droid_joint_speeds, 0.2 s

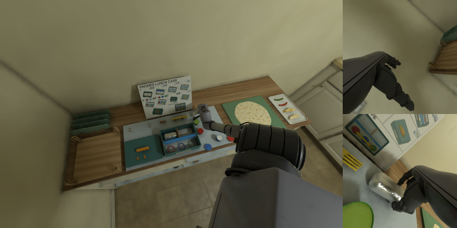R joints -22 34 62 -28 -37 87, 220 -674 43, -16 -28 -95, 58 -81 14, 25, tips 14 18 124, 23 71 125, 5 44 70, -11 40 62, -27 38 56. L joints -32 7 139 153 41 -159, 386 238 296, 52 30 -80, -83 -7 -56, 96, tips 15 12 123, 26 -105 124, 5 -106 125, -16 -106 122, -40 -102 103. Torso joints 795. Base. Camera 191 -60 953, 23 -45 -86, -89 -46 0

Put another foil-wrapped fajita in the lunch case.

[-0.18, 0.12, 0.33, 0.21, -0.18, -0.08, 0.90, 0.000, 0.000, 0.000, 0.000, 0.000, 0.000, 0.000, 0.000, -0.008, 0.000, 0.000, -0.007, 0.000, 0.000, -0.008, 0.00, -0.02, 0.00, 0.00, -0.01, -0.01, 0.00, 0.000, 0.000, 0.000, 0.000, 0.000, 0.000, 0.000, 0.000, 0.000, 0.000, 0.000, 0.000, 0.000, 0.000, 0.000, 0.000, 0.000, 0.000, 0.00]
